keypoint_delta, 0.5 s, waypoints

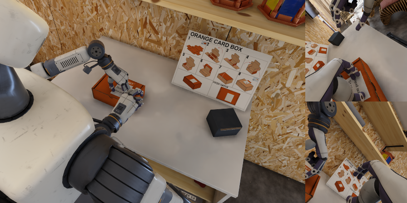R -10 644 532, 53 59 61, 24 -80 56, 51, tips 15 14 125, 23 80 125, 6 79 125, -10 40 66, -21 39 59. L -101 733 661, 0 100 1, -92 -1 40, 40, tips 15 -19 125, 24 -74 126, 6 -73 125, -10 -41 66, -21 -39 60. Base. Camera 823, 6 77 64, 100 -8 0

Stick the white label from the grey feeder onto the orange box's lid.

R500500501498503497500496502t500499500i500500500m500500500r500500500l501500500 L472463512470500513527501487t500515499i500485499m500482501r500500499l500500500 B500501500
